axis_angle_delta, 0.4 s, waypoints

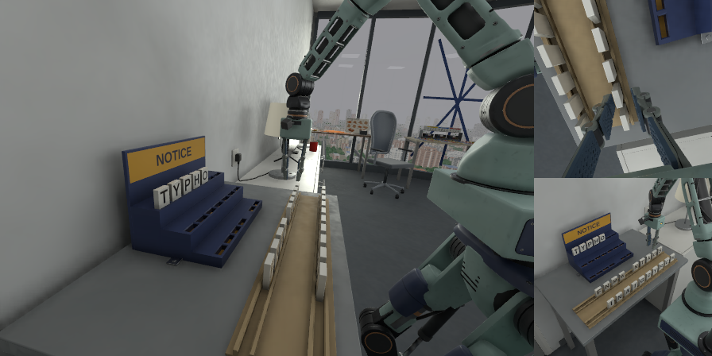R 457 -236 108, -1 1 -100, 100 -2 -1, 30. Base. Camera 392 544 312, 18 -94 -28, -98 -21 6

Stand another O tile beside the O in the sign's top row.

position: -1.7 -1.3 -2.2; rotation: -0.02 0.99 0.12 0.4
base: 0.0 0.0 0.0
